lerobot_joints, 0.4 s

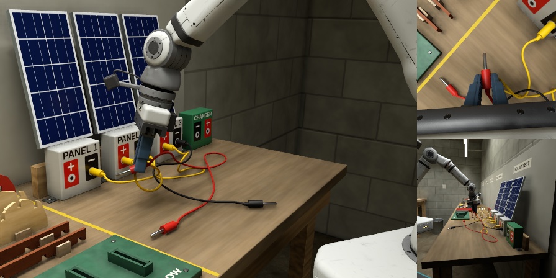R joints -41 28 104 15 39 -53, 460 395 100, 2 24 -97, 99 -13 -1, 15. Torso joints 430. Camera -331 595 375, 88 -39 -26, -39 -92 3
{"j1.pos": -40.8, "j2.pos": 28.0, "j3.pos": 103.9, "j4.pos": 15.4, "j5.pos": 38.9, "j6.pos": -52.7, "grip.pos": 13, "t1.pos": 429.9}

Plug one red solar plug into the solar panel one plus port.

{"j1.pos": -45.8, "j2.pos": 30.6, "j3.pos": 102.7, "j4.pos": 2.7, "j5.pos": 26.4, "j6.pos": -5.2, "grip.pos": 0, "t1.pos": 429.8}
